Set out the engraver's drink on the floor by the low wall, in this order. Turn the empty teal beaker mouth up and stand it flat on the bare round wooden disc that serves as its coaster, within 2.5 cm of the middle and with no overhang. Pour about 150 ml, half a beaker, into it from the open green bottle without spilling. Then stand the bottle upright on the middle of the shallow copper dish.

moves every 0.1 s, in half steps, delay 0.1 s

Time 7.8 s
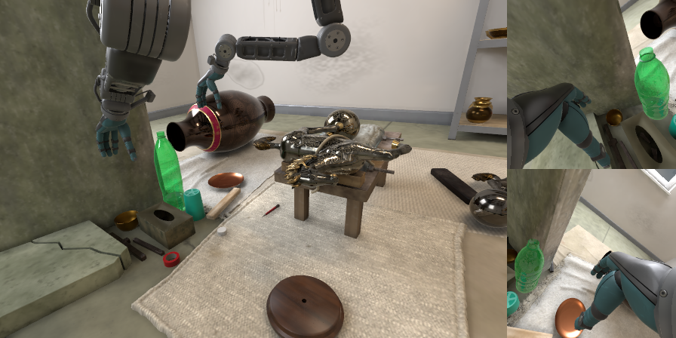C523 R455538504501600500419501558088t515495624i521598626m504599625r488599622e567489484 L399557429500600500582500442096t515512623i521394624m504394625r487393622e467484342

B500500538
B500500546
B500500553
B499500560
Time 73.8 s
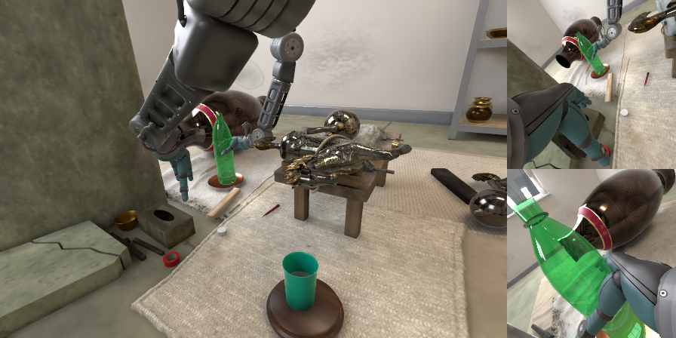C523 R457593532411542486486504599096t515467609i521619616m504619618r488620614e532490509 L451572401501600502515502401096t515511623i521398625m504396625r488395622e501481317

Rt500497499
Rt500498499
Rt500506505
Rt501510507
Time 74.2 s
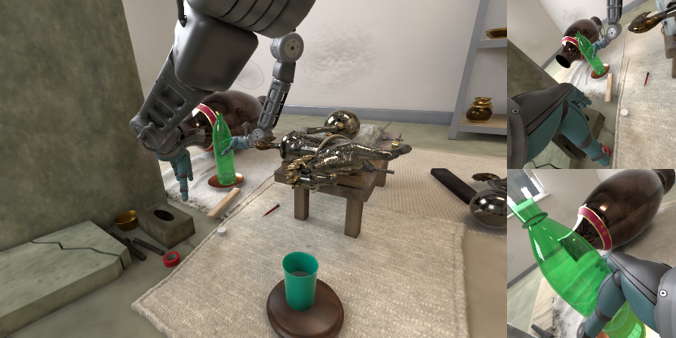C523 R457593532411542486486504599096t514464607i521619616m504619618r488620614e532490509 L451572401501600502515502401096t515511623i521398625m504396625r488395622e501481317

Rt501510507
Rt500507504
hold
Rt500501500
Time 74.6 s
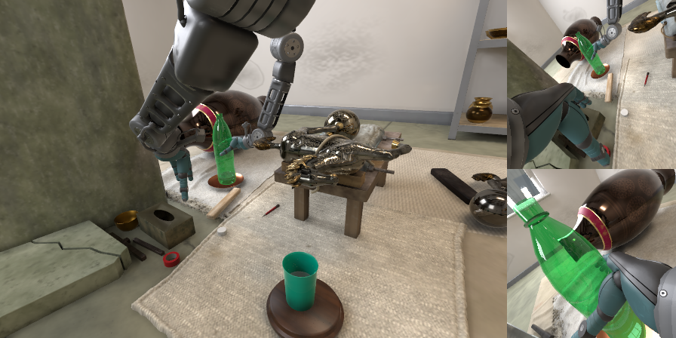C523 R457593532411542486486504599096t515475615i521619616m504619618r488620614e532490509 L451572401501600502515502401096t515511623i521398625m504396625r488395622e501481317

Rt500499499
Rt500498499
hold
hold
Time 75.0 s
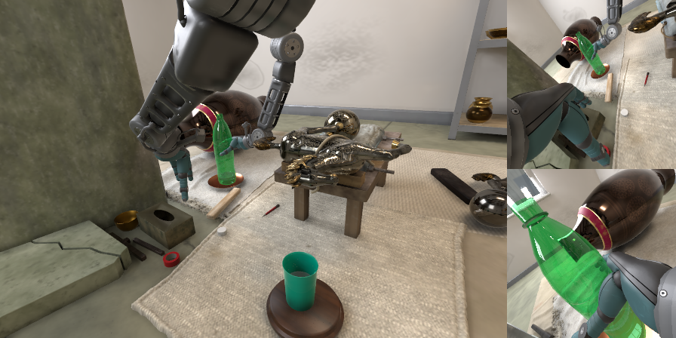C523 R457593532411542486486504599096t515475615i521619616m504619618r488620614e532490509 L451572401501600502515502401096t515511623i521398625m504396625r488395622e501481317

hold
hold
hold
R502500501
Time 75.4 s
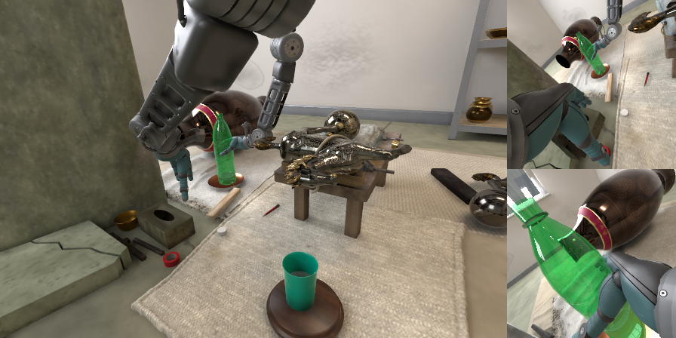C523 R457593532411542486486504599096t515474615i521619616m504619618r488620614e532490509 L451572401501600502515502401096t515511623i521398625m504396625r488395622e501481317

R510500502t500500501
R522498504
R535498504
R547496507
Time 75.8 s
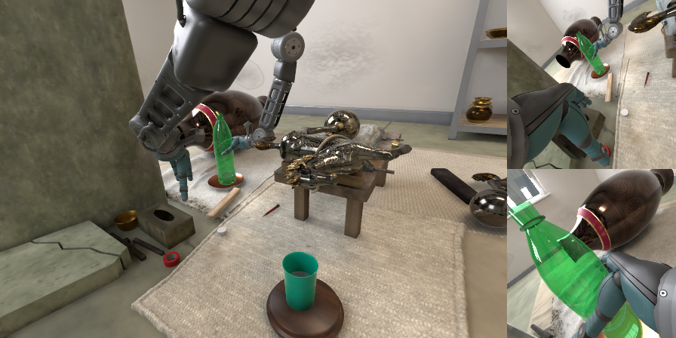C523 R460592533411542486486504599096t515474616i521619616m504619618r488620614e533490509 L450572401501600502515502401096t515511623i521398625m504396625r488395622e501481317

R557490508
R564482511
R568472512
R569464511499500502500
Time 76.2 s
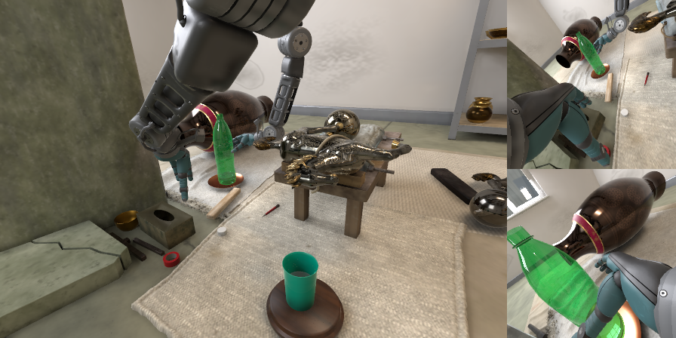C523 R471590534411543486486504599096t515474616i521619616m504619618r488620614e539487511 L451572401501600502515502401096t515511623i521398625m504396625r488395622e501481317

R567458510
R560456510
R550460508
R540466506
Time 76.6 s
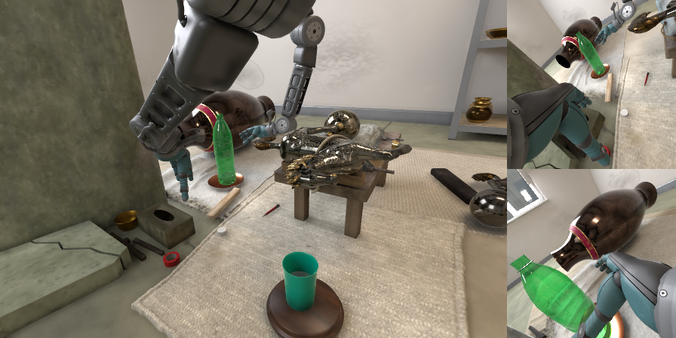C523 R483583536410542486486504599096t515474616i521619616m504619618r488620614e551479514 L451572401501600502515502401096t515511623i521398625m504396625r488395622e501481317

R530474505
R522480504
R512490502
hold
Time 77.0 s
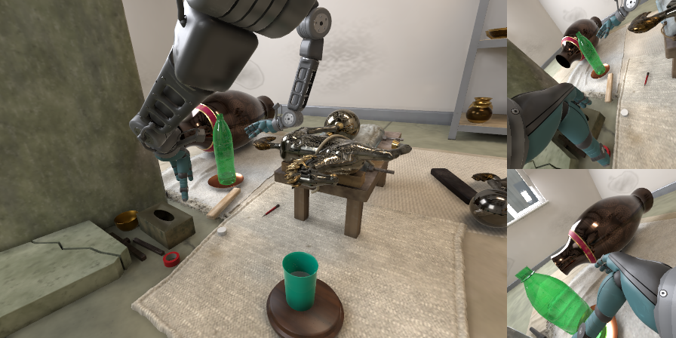C523 R490577537410542486486504599096t515474616i521619616m504619618r488620614e558473517 L451572401501600502515502401096t515511623i521398625m504396625r488395622e501481317

hold
hold
hold
R501500498
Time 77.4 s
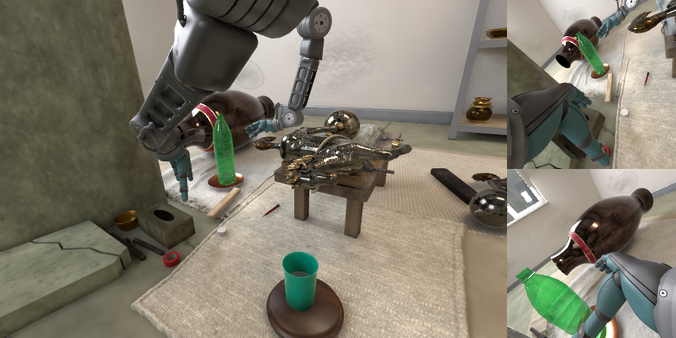C523 R490577537410542486486504599096t515474616i521619616m504619618r488620614e558472517 L451572401501600502515502401096t515511623i521398625m504396625r488395622e501481317

hold
hold
hold
hold
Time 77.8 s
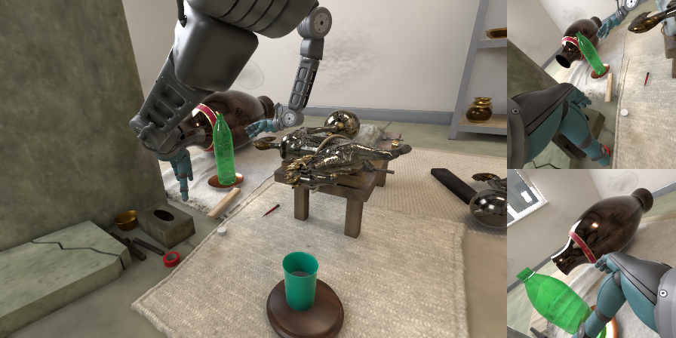C523 R490577537410542486486504599096t515474616i521619616m504619618r488620614e558472517 L451572401501600502515502401096t515511623i521398625m504396625r488395622e501481317

hold
hold
hold
hold
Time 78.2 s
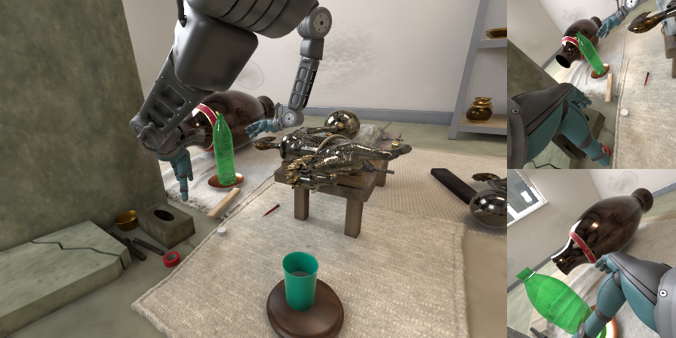C523 R490577537410542486486504599096t515474616i521619616m504619618r488620614e558472517 L451572401501600502515502401096t515511623i521398625m504396625r488395622e501481317

hold
hold
hold
hold
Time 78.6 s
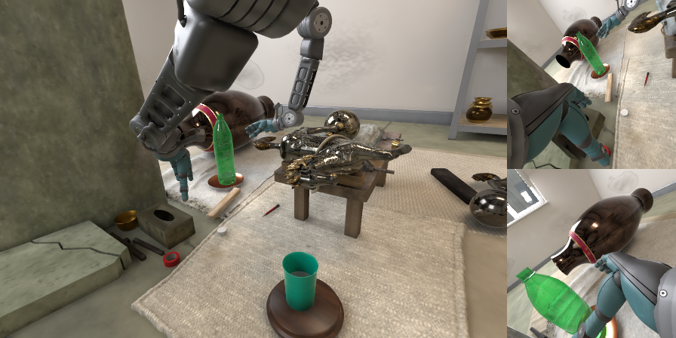C523 R490577537410542486486504599096t515474616i521619616m504619618r488620614e558472517 L451572401501600502515502401096t515511623i521398625m504396625r488395622e501481317

done
